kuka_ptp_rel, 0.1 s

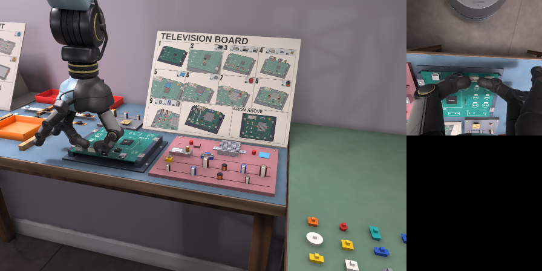R joints 20 38 13 125 -17 19 -79, 569 -68 29, 0 5 -100, 8 100 5, 12, tips 0 -19 158, 30 120 160, 0 17 160, -30 120 160. Torso joints 526. Camera -27 -426 379, 89 14 -43, 16 -99 2

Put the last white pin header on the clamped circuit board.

GRIP(10.3)
